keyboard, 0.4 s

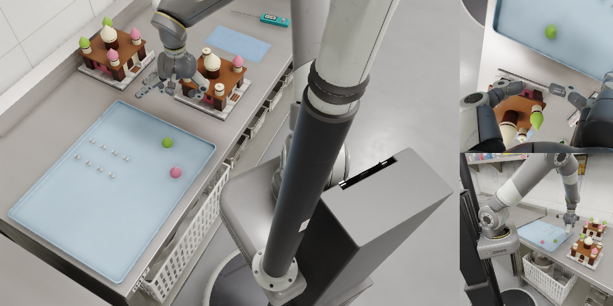R -138 898 826, 0 100 1, -99 0 14, 45, tips 0 -35 158, 30 125 157, 0 33 160, -30 119 162. Base. Camera 1031, 1 83 56, 100 -1 0

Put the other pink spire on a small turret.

> a7 f25 s86 q17 ring 0 1 0
